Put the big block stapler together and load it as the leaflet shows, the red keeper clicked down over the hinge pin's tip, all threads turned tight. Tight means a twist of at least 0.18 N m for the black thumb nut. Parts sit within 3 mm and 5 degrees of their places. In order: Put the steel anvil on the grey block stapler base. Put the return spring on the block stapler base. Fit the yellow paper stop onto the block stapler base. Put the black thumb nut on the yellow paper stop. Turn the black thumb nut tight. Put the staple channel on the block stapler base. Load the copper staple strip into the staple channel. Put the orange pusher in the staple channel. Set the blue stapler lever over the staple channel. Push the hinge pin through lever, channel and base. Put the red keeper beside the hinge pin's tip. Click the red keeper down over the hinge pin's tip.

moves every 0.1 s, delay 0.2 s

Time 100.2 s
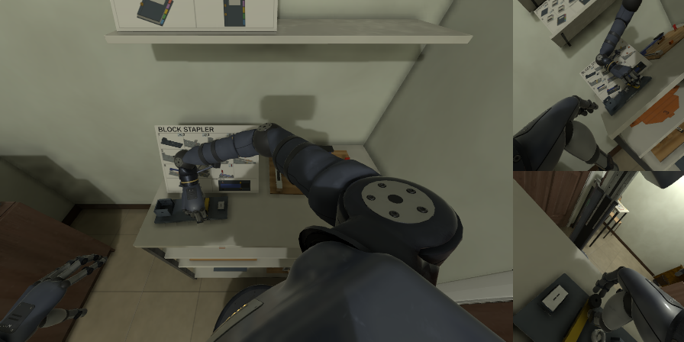C549 R446655330499600499532499405030t515524624i524570625m506568625r490540566l479539559e508576345 L395628267507591542485542411096t515512623i521394624m504394625r487393622l472396602e380551159 E459549

R500500500501446500500
R500499501502452500500
R500499501502472500500
R501500501
hold
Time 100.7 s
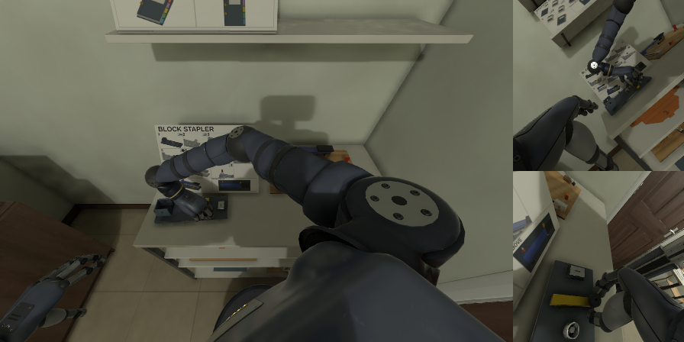C549 R446655330500600499595500468030t515524624i524570625m506568625r490540566l479539560e491573337 L395627267507591542485542411096t515512623i521394624m504394625r487393622l472396602e380551160 E459549

hold
Rt500505500i500496500m500496500
R500500500500502500500
Ri500496500e499497500
R500500500500502500500t500504499i500499500
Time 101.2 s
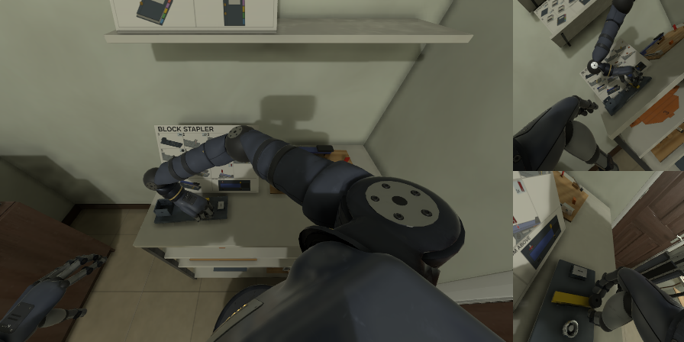C549 R446655330500600500595500470026t515526624i524568625m506567625r490540566l479539560e490573336 L395627267507591542485542411096t515512623i521394624m504394625r487393622l472396602e380551159 E459549

R499500500500503500500t501508498i500497499m500497499r500500498l500501498
R500500500500506500500t501508498r500500497l501500497
R500500500500523500500t500504499m500498499r500500497l501501497
R500500501500542500500t500505499r500500497l501501497
R501500501500552500500t501505499i499496500m500499500r500500497e526506515
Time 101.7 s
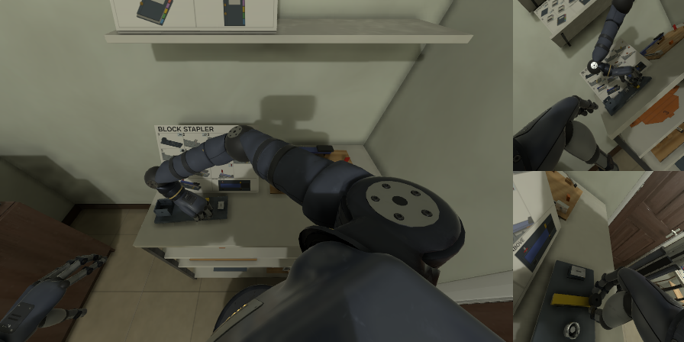C549 R446655330500600500592500461019t515531624i524566625m506563624r490540564l479539557e490572336 L395628267507591542485542411096t515512623i521394624m504394625r487393622l472396602e380551159 E459549

R501500501500553500500t502506499r500500497l500500498
R501500501500553500500t503507499m500498500r500500497l500500498e540504519
R501500500500554500500i499496499l500500498
R501500500500554501500t503504499i499497499m500499500r500501498l500501498e550499519
R501500500500554501500t503503499i499498499l500501499
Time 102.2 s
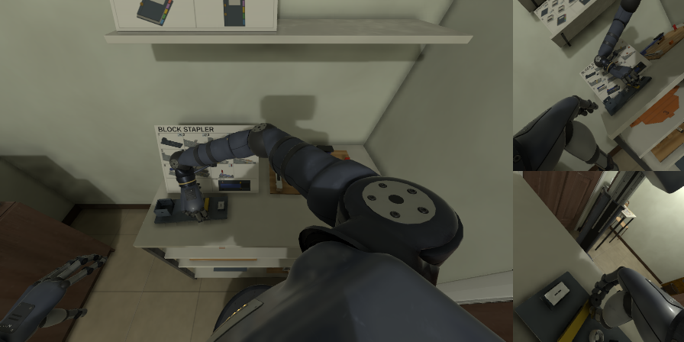C549 R446655330501600501522500402018t514531624i524565626m506563625r490540559l479540554e504576344 L395628267507591542485542411096t515512623i521394624m504394625r487393622l472396602e380551159 E459549

R501500500500554501500t503502499m500501500r500501501l500500501e548493513
R501500499499552501500t502502500i500499500r500501502l500499502
R501500499499543501500t502502500r500500503l501499503
R501500499500533501500r500500503e515481506
R500500499501529501500l500500502
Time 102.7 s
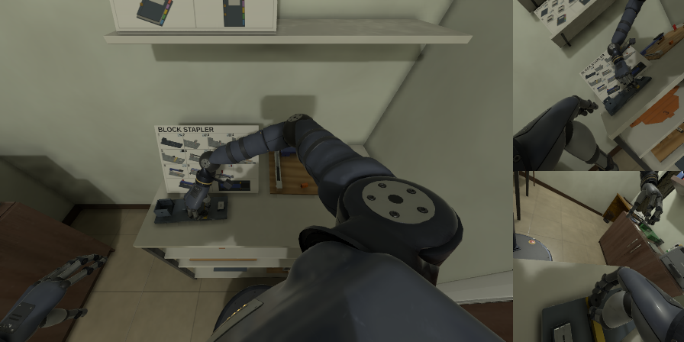C549 R446655331501600500432501427019t514530624i523565625m506563625r490541560l478540554e529574351 L395628267507591542485542411096t515512623i521394624m504394625r487393622l472396602e379551159 E459549

R500500499500525500500t502502500e499473505
R501500498499514500500r500500501
Rt501502500r500499501l500499501
Ri500500499r500499502
Rl501500501
